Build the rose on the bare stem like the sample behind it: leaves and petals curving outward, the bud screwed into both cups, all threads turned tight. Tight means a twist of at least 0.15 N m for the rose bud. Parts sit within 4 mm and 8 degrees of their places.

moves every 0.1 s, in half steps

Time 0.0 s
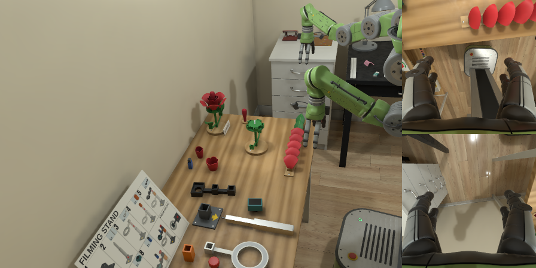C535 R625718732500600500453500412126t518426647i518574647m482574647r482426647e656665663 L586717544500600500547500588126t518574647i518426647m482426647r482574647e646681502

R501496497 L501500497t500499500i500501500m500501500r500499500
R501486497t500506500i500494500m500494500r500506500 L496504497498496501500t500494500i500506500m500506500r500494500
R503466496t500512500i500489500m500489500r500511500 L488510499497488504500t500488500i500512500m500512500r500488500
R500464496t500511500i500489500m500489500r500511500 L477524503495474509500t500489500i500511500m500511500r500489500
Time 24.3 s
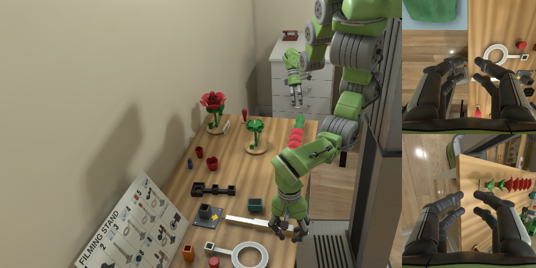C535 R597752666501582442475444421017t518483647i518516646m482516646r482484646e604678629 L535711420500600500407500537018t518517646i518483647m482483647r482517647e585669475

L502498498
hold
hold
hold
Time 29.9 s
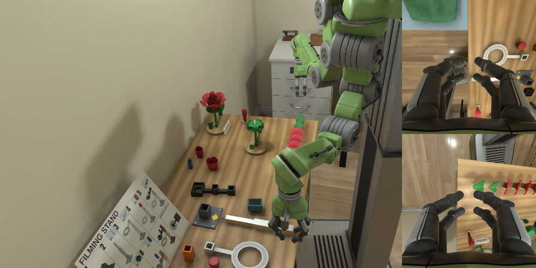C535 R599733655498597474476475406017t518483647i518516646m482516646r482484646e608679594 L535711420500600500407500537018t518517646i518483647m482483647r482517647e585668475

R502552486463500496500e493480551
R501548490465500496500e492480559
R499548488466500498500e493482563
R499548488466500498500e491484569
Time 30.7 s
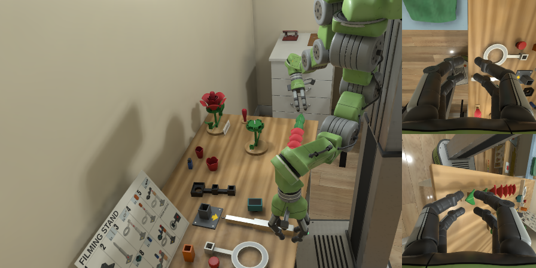C535 R598752649502572430474433430017t518483647i518516646m482516646r482484646e605672623 L535710420500600500407500537018t518517646i518483647m482483647r482517647e585669475

R501516494488500499500
R502506496
hold
hold
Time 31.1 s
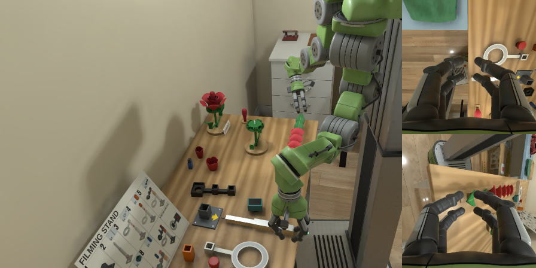C535 R598753649502569428474431433017t518483647i518516646m482516646r482484646e604672627 L535710420500600500407500537018t518517646i518483647m482483647r482517647e585669475

R502500498
hold
hold
hold
hold
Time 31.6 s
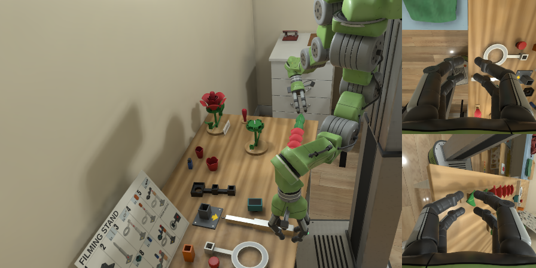C535 R598753649502570428474431432017t518483647i518516646m482516646r482484646e605673627 L535710420500600500407500537018t518517646i518483647m482483647r482517647e585669475

hold
hold
R500498498
hold
R502498498
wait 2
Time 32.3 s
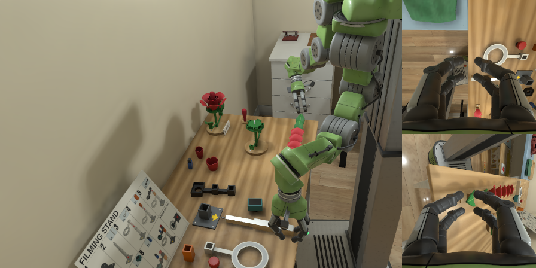C535 R598753648502570428474431432017t518483647i518516646m482516646r482484646e605673626 L535710420500600500407500537018t518517646i518483647m482483647r482517647e585669475

hold
R497504490
R494510479
R488518463
R485524451
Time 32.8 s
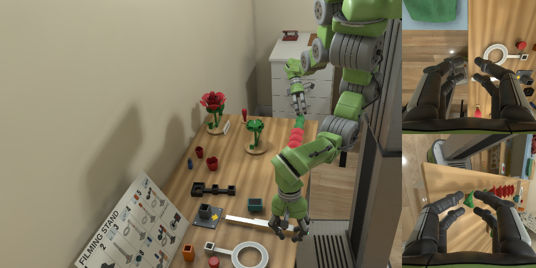C535 R597755644502570428474431432017t518483647i518516646m482516646r482484646e604675622 L535710420500600500407500537018t518517646i518483647m482483647r482517647e585669475

R487526451
R490524461t500503500i500498500m500498500r500502500
R493518475t500505500i500495500m500495500r500505500
R495512487t500505500
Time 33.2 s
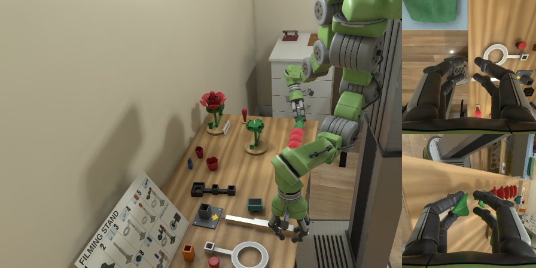C535 R594760636502570428474431432013t518486647i518515646m482515646r482485646e604679615 L535711420500600500407500537018t518517646i518483647m482483647r482517647e585669475

R497506494t500505500i500495500m500495500r500505500
R500502498t500505500i500495500m500495500r500505500
Rt500505500i500495500m500495500r500505500
Rt500505500i500495500m500495500r500505500
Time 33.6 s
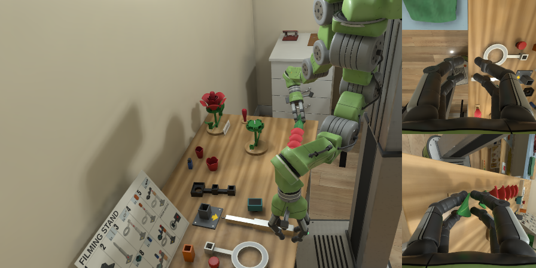C535 R594761636502570428474431432002t518491647i518510647m482509647r482491647e604679615 L535710420500600500407500537018t518517646i518483647m482483647r482517647e585669475

Rt500504499i500494498m500494498r500505498
Rt500512493i500481490m500482490r500518491
Rt500520488i500470481m500471482r500528482
Rt500522486i500467479m500468479r500532479
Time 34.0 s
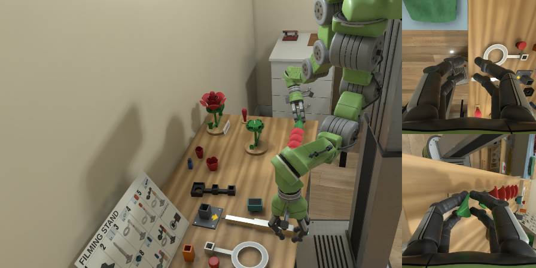C535 R594761636502570428474431432000t519493646i518508646m482507646r482492646e604679615 L535710420500600500407500537018t518517646i518483647m482483647r482517647e585669475

Ri500469480m500470480
Rm500470481
hold
R502494496
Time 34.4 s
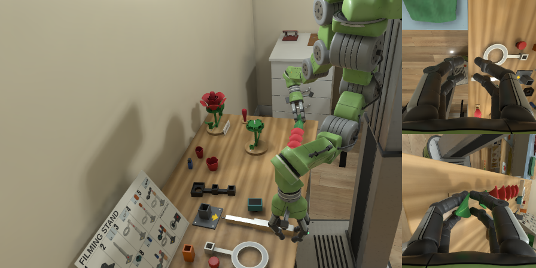C535 R594761636502570429474431432000t519493646i518508646m482507646r482492646e604679615 L535710420500600500407500537018t518517646i518483647m482483647r482517647e585669475

R502488498
R502478498
R500468500498498502500e500476502
R491464513499496510500e498466516
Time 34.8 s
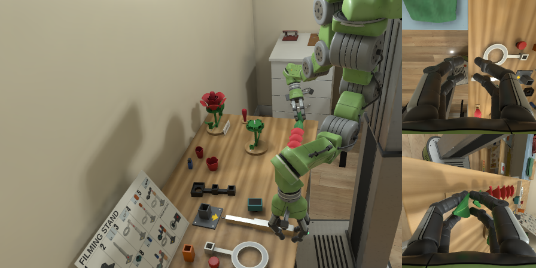C535 R594756636502570428476431432000t519493646i518507646m482507646r482493646e604677614 L535710420500600500407500537018t518517646i518483647m482483647r482517647e585669475

R479468530500490522500e493466533
R454492543504484536500e489480545
R429516546505480546500
R407518530504484540500
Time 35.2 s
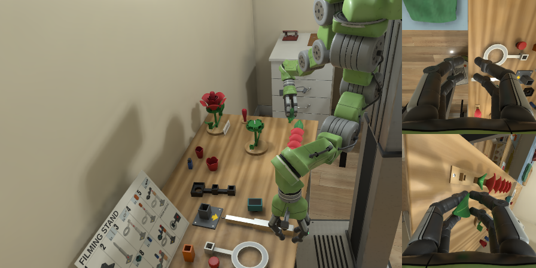C535 R582756644492570429502429429000t519493646i518507646m482507646r482493646e602673622 L535710420500600500407500537018t518517646i518483647m482483647r482517647e585669475

R398502509505490524500
R398484485503498506500
R402470468501506492500i500470481
R408460454498512480500
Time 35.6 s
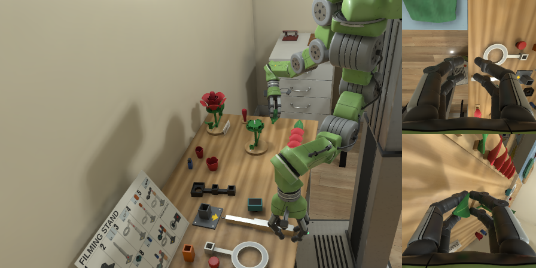C535 R560752641492571430503430429000t519493646i518507646m482507646r482493646e594674622 L535710420500600500407500537018t518517646i518483647m482483647r482517647e585669475

R416454449497514472500
R422450446497516468500
R428454447494516466500
R445478456495514474500
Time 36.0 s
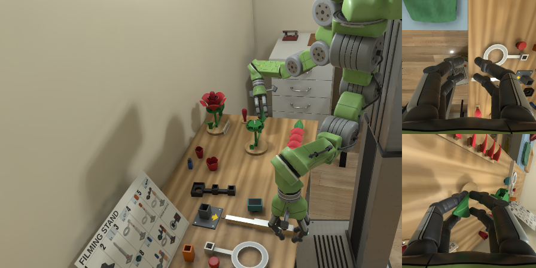C535 R544743630501570429480430431000t519493646i518507646m482507646r482493646e587673617 L535710420500600500407500537018t518517646i518483647m482483647r482517647e585669475

R464502468496510484500
R484514480
R497514490500502498500
R502510496
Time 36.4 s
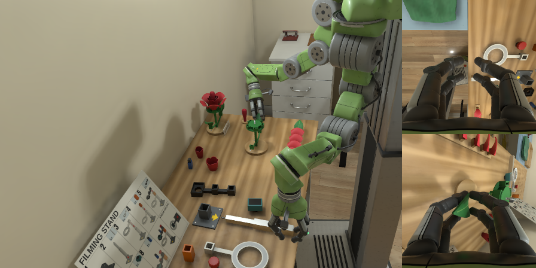C535 R541746627502569428474431433000t519493646i518507646m482507646r482493646e585674616 L535710420500600500407500537018t518517646i518483647m482483647r482517647e585669475

hold
hold
R502498500
Ri500470482r500532479
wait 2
R502500500504498502500
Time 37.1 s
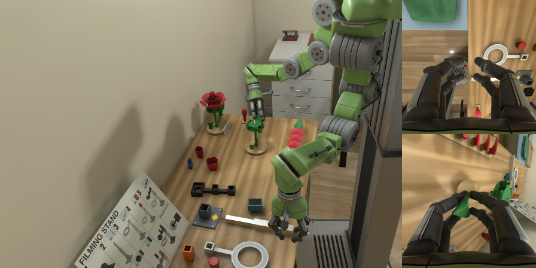C535 R541746626502570428474431432000t519493646i518507646m482507646r482493646e585675616 L535710420500600500407500537018t518517646i518483647m482483647r482517647e585669475

R502500498510498501500
R502500498512498501500
R502500498510498501500
R502498500506498501500
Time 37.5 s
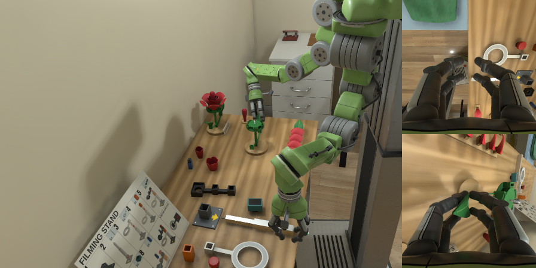C535 R541746626503575434476436427000t519493646i518507646m482507646r482493646e586676612 L535710420500600500407500537018t518517646i518483647m482483647r482517647e585669475

hold
R502502500
R502508500
R502512500
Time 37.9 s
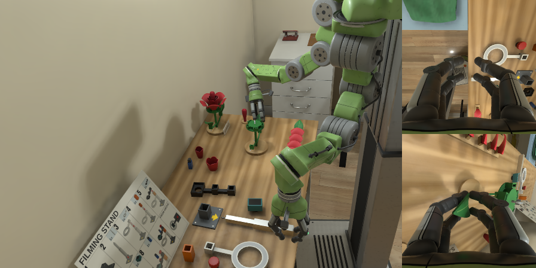C535 R541747626503575434476436427000t519493646i518507646m482507646r482493646e587676612 L535710420500600500407500537018t518517646i518483647m482483647r482517647e585669475

R502514500
R502516500
R502516498
R500512500
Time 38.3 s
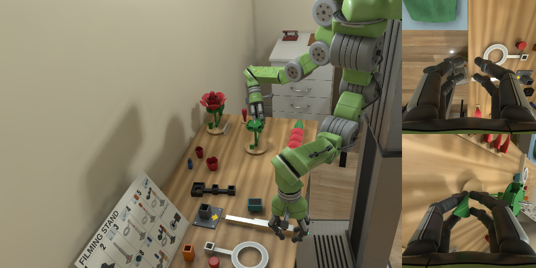C535 R541751626503575434476436427000t519493646i518507646m482507646r482493646e586677613 L535710420500600500407500537018t518517646i518483647m482483647r482517647e585669475

R502508500
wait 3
Ri501471483m501471482r501532478
hold
hold
Rt499511495i500484493m500484493r500518491
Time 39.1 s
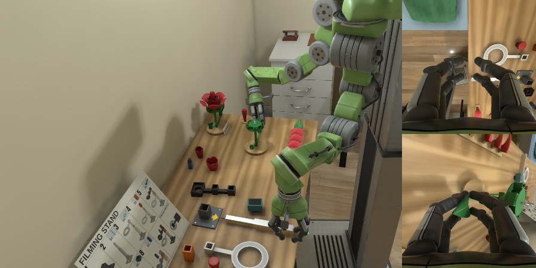C535 R541751626503575434476436427000t519493646i518508646m482507646r482493646e586677613 L535710420500600500407500537018t518517646i518483647m482483647r482517647e585669475

Rt500499500i500499500m500499500r500500501
Ri500501500m500501500r500499500
Rt500499500i500501500m500501500r500498500
R502502498t500499499i500501499m500501499r500498499
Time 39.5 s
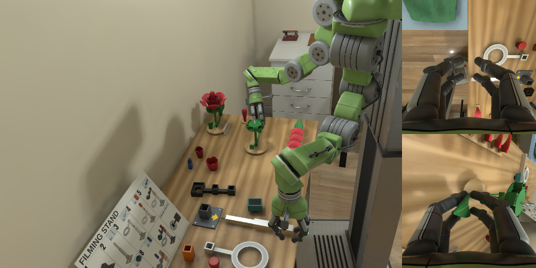C535 R541751627503575434476436427003t519491646i518510646m482509646r482491647e586677613 L535711420500600500407500537018t518517646i518483647m482483647r482517647e585669475

Rt500498499i500502499m500502499r500498499
Rt500492500i500507500m500507500r500493500
Ri500507501m500508501
Ri500504501m500506501
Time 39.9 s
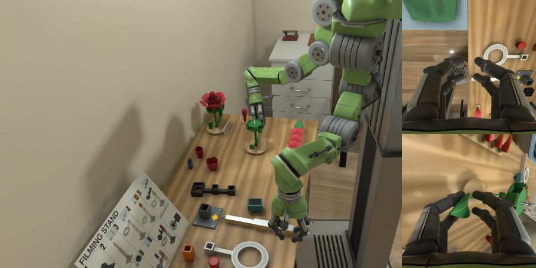C535 R541752626503575434476436427015t519485646i518515646m482515646r482485646e586677613 L535710420500600500407500537018t518517646i518483647m482483647r482517647e585669475

Rm500502500
hold
hold
R502494504
R505488512
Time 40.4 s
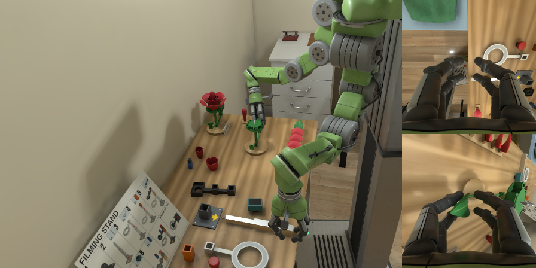C535 R541751627503575434476436427017t519483646i518517646m482516646r482484646e586677613 L535710420500600500407500537018t518517646i518483647m482483647r482517647e585669475

R511480523
R516472536
R522466554500502498500
R532464569500508498500
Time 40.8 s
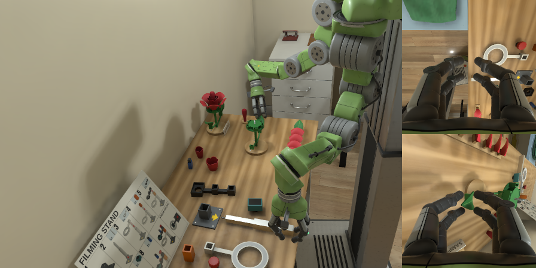C535 R545745636502575434475437427017t519483646i518517646m482516646r482483646e586674617 L535710420500600500407500537018t518517646i518483647m482483647r482517647e585669475

R548468575497524494500
R568478567495538494500
R587492541494532505500
R602504509498516516500
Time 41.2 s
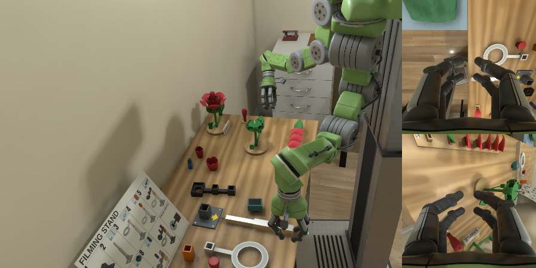C535 R559742648487573433461434436017t519483646i518517646m482516646r482483646e593671622 L535710420500600500407500537018t518517646i518483647m482483647r482517647e585669475

R605514487500502522500
R604520475502496522500
R597526465502494518500
R592532458503494514500
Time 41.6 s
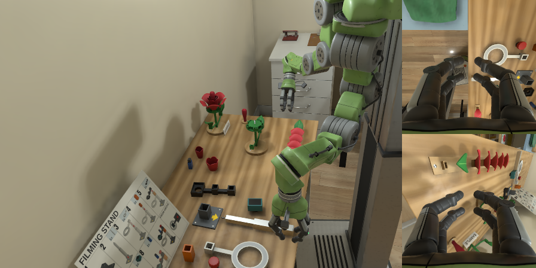C535 R580746642476571434472430434017t519483646i518517646m482516646r482483646e604673614 L535710420500600500407500537018t518517646i518483647m482483647r482517647e585669475

R580536457503494508500
R568536458502496502500
R549528469502498500500
R530516479
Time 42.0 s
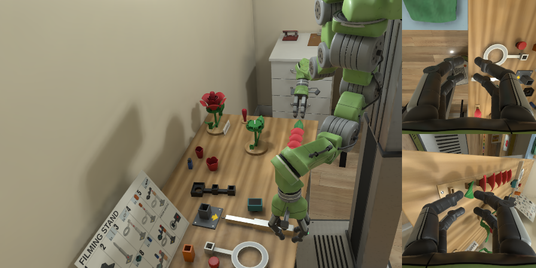C535 R593752635475572435475430433017t519483646i518517646m482516646r482483646e609675606 L535710420500600500407500537018t518517646i518483647m482483647r482517647e585669475

R513506491
hold
R500500500500498500500
hold
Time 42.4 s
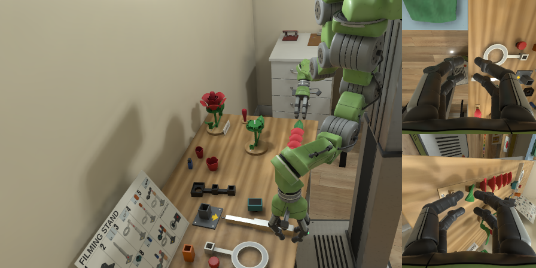C535 R593753634476572435475430433017t519483646i518517646m482516646r482483646e609675605 L535710420500600500407500537018t518517646i518483647m482483647r482517647e585669475

hold
R502500500
hold
R502500500
R502500502
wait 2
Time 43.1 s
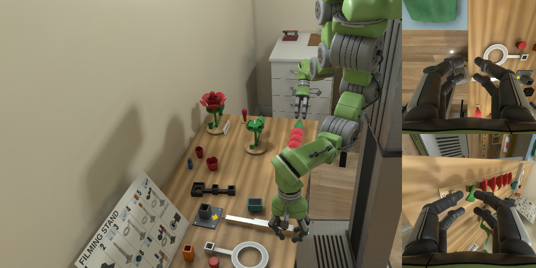C535 R594753634476572435475430433017t519483646i518517646m482516646r482483646e609675606 L535710420500600500407500537018t518517646i518483647m482483647r482517647e585669475

hold
R497506490
R494512479
R488520463
R483526454
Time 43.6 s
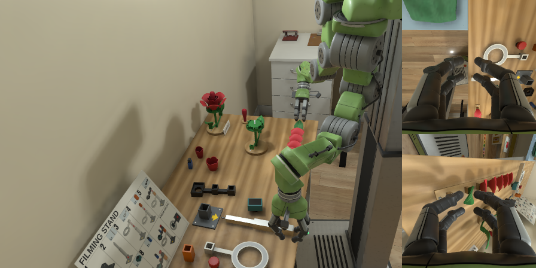C535 R592755630476572435475431432017t519483646i518517646m482516646r482483646e609677602 L535710420500600500407500537018t518517646i518483647m482483647r482517647e585669475

R483528452
R486524463t500502500i500498500m500498500r500502500
R491518477t500504500i500495500m500496500r500505500
R496514484
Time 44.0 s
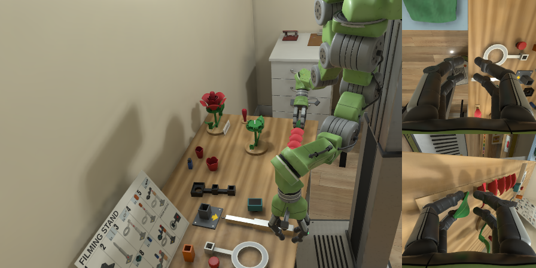C535 R589761622476572435475430433014t519485646i518515647m482515646r482485647e608680596 L535711420500600500407500537018t518517646i518483647m482483647r482517647e585669475

Rt500504500i500495500m500496500r500505500
Rt500504500i500495500m500496500r500505500
Rt500504500i500495500m500496500r500505500
Rt500504500i500495500m500496500r500505500
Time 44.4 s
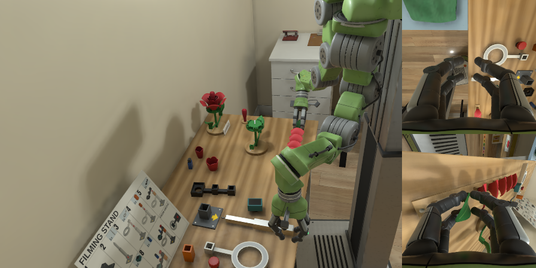C535 R589762621476572435475430433003t519490646i518509647m482510646r482491647e608680595 L535710420500600500407500537018t518517646i518483647m482483647r482517647e585669475

Rt500504500i500495500m500496500r500505500
Rt500504498i500493497m500493497r500507497
Rt500512494i500480489m500481490r500519489
Rt500520488i500470480m500470481r500529480
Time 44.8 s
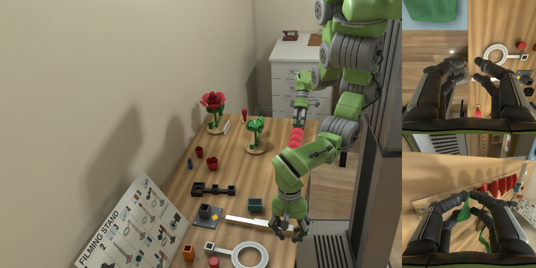C535 R589761621476572435475430433000t519492646i518507647m482509646r482493647e608680595 L535710420500600500407500537018t518517646i518483647m482483647r482517647e585669475

Rt500521487i500469479m500469480r500531479
Rm500470481r500530480
Rt499520489
R502494500
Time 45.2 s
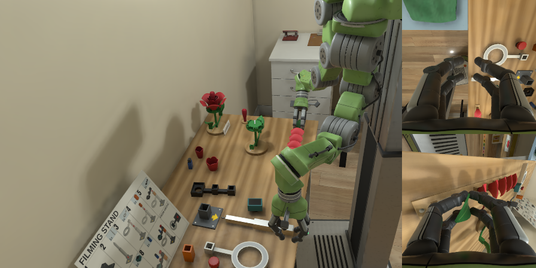C535 R589761621476572435475430433000t519493645i518506646m482508645r482494646e608680595 L535710420500600500407500537018t518517646i518483647m482483647r482517647e585669475

R502486500
R500476500
R498464502
R489450509504492504500
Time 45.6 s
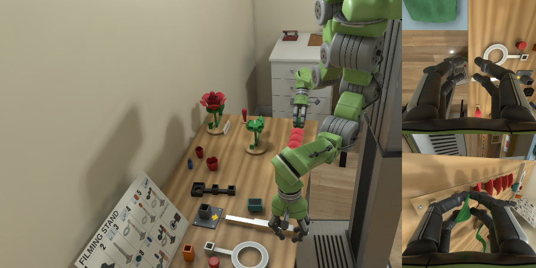C535 R588757622476572435475431432000t519493645i518506646m482508645r482494646e609678593 L535710420500600500407500537018t518517646i518483647m482483647r482517647e585669475

R471440515511482511500
R441438512518468520500
R414444509523456528500
R400446507526448531500e492484499
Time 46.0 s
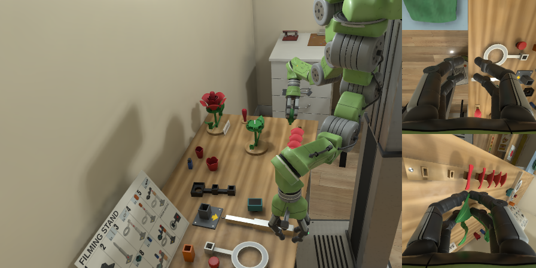C535 R577744624480578440499439421000t519493645i518506646m482508645r482494646e608674590 L535710420500600500407500537018t518517646i518483647m482483647r482517647e585669475

R398446507526446531500
R398448505526444531500
R398450503525442529500
R397452497525440527500
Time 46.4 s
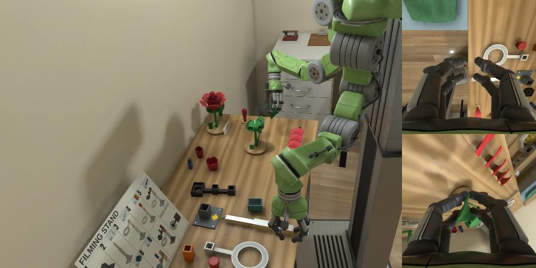C535 R556734626487585449544459420000t519493645i518506646m482508645r482494646e604672593 L535711420500600500407500537018t518517646i518483647m482483647r482517647e585668475

R395456493525438525500
R396464485527434523500
R397472475526432521500
R400482465526432519500
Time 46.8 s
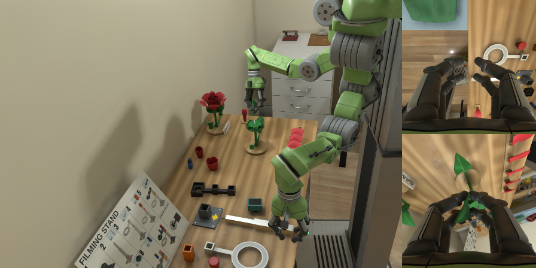C535 R534726623495592461582482446000t519493645i518506646m482508645r482494646e596669597 L535710420500600500407500537018t518517646i518483647m482483647r482517647e585668475

R405492456526430515500
R418500449527430511500
R433504443531430507500
R453508441532432503500
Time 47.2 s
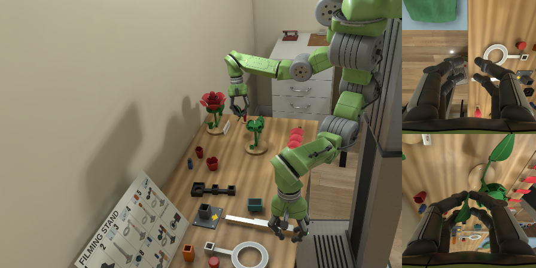C535 R516726613504598480599494491000t519493645i518506646m482508645r482494646e585668595 L535711420500600500407500537018t518517646i518483647m482483647r482517647e585668475

R469510439534432498500
R487512439533434492500
R502514441535436488500
R514516442535436484500
